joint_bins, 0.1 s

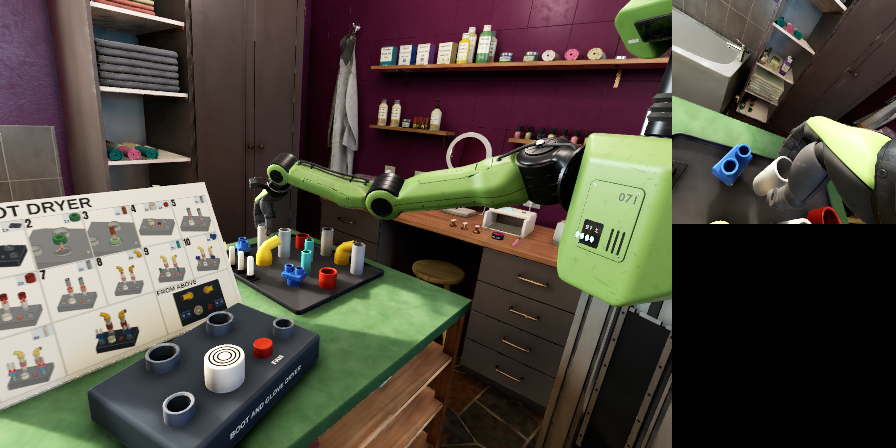R joints 55 47 39 -75 44, 534 -692 80, 0 0 -100, 19 -98 0, 49, tips 15 15 125, 23 79 125, 6 79 125, -10 40 66. Torso joints 647. Base. Camera 683 359 431, -32 -90 -30, -95 32 7

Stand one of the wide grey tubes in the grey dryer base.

128 128 128 128 128 126 128 130 128 128 126 128 128 126 128 128 128 128 128 128 128 128
